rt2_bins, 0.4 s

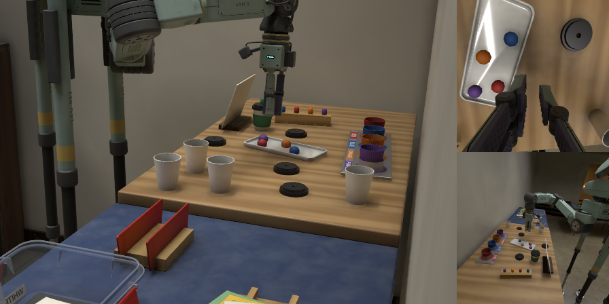R 608 -52 117, 1 -12 -99, 0 -99 12, 15. Base. Camera 917 -1405 445, -28 91 -30, 95 30 3

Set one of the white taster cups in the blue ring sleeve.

0 80 73 130 128 128 128 223 128 128 128
